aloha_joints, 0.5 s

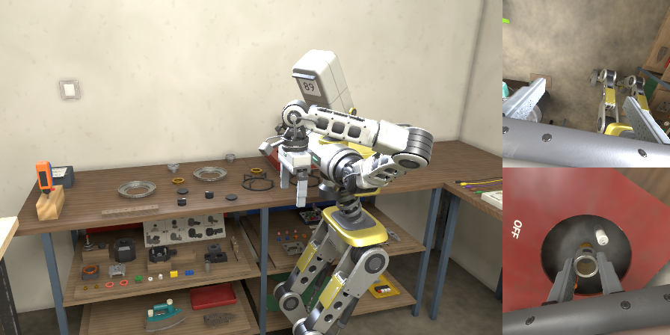R joints 90 127 -96 49 -86 86 -120, -74 -758 77, 0 0 -100, 66 -75 0, 30. L joints 1 124 26 106 131 -101 28, 321 346 344, 0 0 -100, 0 -100 0, 110. Torso joints 374. Base. Camera 687 1279 789, -25 -90 -35, -97 26 1
[0.009, 2.169, 0.446, 1.845, 2.283, -1.770, 0.487, 1.00, 1.576, 2.214, -1.670, 0.847, -1.509, 1.497, -2.090, 0.27, 0.374, 0.000, 0.000, 0.000]

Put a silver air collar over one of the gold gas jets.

[0.008, 2.173, 0.449, 1.840, 2.287, -1.774, 0.486, 1.00, 1.618, 2.212, -1.684, 0.840, -1.542, 1.495, -2.091, 0.00, 0.372, 0.000, 0.000, 0.000]
